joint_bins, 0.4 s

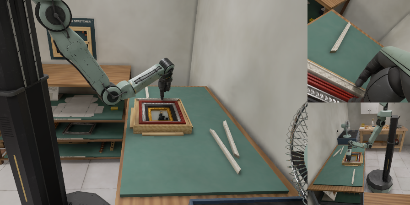R joints -38 25 90 31 -89 -49, 478 454 103, 1 4 -100, -5 100 4, 15, tips 19 32 149, 20 79 150, 8 53 89, -13 49 79. Torso joints 701. Base. Camera 570 -830 614, -10 91 -40, 99 13 4

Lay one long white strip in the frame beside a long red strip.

153 130 126 107 147 167 32 128 128 128 128 128 128 128 128 128 128 128 128 128 128 128 128
